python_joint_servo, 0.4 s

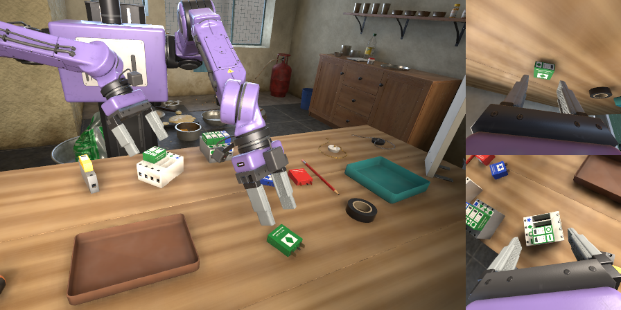R joints 107 18 77 106 64 59 29, 479 107 85, 36 44 -82, 77 -64 0, 94. L joints 120 -1 -10 56 -2 -40 50, 746 343 62, 47 29 -83, -53 85 0, 58. Torso joints 623. Camera 1096 146 382, -85 25 -47, 24 97 7
right.servo_j([1.873, 0.319, 1.338, 1.851, 1.113, 1.036, 0.506])
right.gripper.move(0.094)
left.servo_j([2.087, -0.026, -0.168, 0.982, -0.043, -0.706, 0.870])
left.gripper.move(0.058)
torso.move(0.623)

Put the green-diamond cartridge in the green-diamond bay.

right.servo_j([1.819, 0.309, 1.293, 1.858, 1.031, 0.989, 0.571])
left.servo_j([2.027, -0.047, -0.194, 0.993, -0.064, -0.623, 0.884])
